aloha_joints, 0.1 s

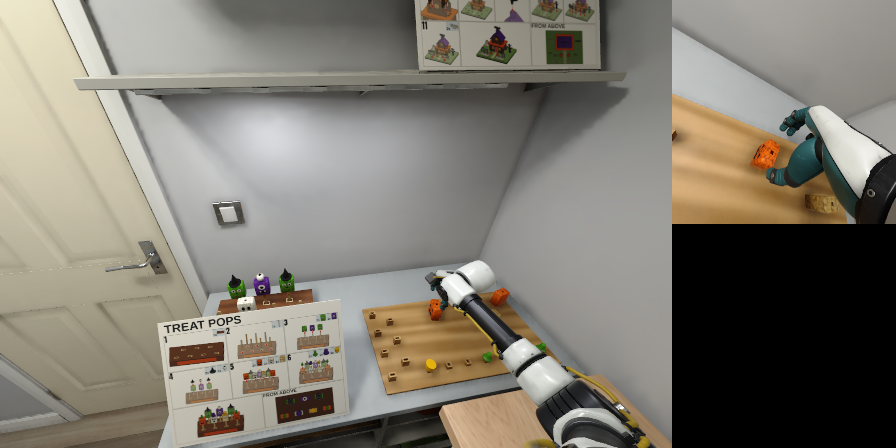R joints 4 49 83 33 -54 26, 449 -576 107, 1 0 -100, 90 -44 0, 63, tips 15 8 124, 24 86 126, 6 86 125, -10 40 66, -21 39 60. Torso joints 456. Base. Head -23 33. Camera 72 -42 759, 77 -33 -55, -40 -92 0
[0.061, 0.853, 1.450, 0.584, -0.949, 0.452, 0.66, 0.015, 0.008, 0.124, 0.024, 0.086, 0.126, 0.006, 0.086, 0.125, -0.010, 0.040, 0.066, -0.021, 0.039, 0.060, 0.456, 0.000, 0.000, 0.000, -0.409, 0.574]

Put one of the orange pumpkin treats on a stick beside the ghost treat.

[0.064, 0.843, 1.437, 0.578, -0.940, 0.444, 0.65, 0.015, 0.007, 0.124, 0.024, 0.087, 0.125, 0.006, 0.087, 0.125, -0.010, 0.041, 0.066, -0.021, 0.039, 0.060, 0.456, 0.000, 0.000, 0.000, -0.409, 0.575]
